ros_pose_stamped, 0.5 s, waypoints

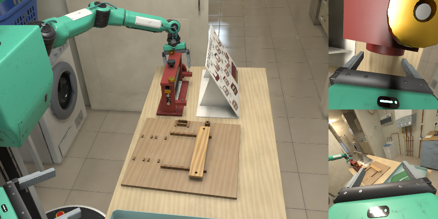R 430 -426 446, 69 71 -16, 70 -70 -11, 110. L 518 734 73, 13 -24 -96, -99 2 -14, 110. Base. Camera 737 -846 984, -15 79 -60, 99 14 -7
right_pose: {position: {x: 0.4296, y: -0.4256, z: 0.4459}, orientation: {x: -0.718, y: -0.257, z: -0.580, w: 0.286}}
right_gripper: {position: 0.1100}
left_pose: {position: {x: 0.5175, y: 0.7337, z: 0.0733}, orientation: {x: 0.687, y: -0.713, z: 0.134, w: 0.038}}
left_gripper: {position: 0.1100}
base: {forward: 0.0000, left: 0.0000, turn_left: 0.000}

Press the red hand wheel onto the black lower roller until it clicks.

right_pose: {position: {x: 0.4295, y: -0.4259, z: 0.4458}, orientation: {x: -0.718, y: -0.257, z: -0.581, w: 0.286}}
left_pose: {position: {x: 0.5174, y: 0.7338, z: 0.0738}, orientation: {x: 0.687, y: -0.714, z: 0.131, w: 0.035}}
left_gripper: {position: 0.0780}
base: {forward: -0.0001, left: -0.0003, turn_left: 0.000}
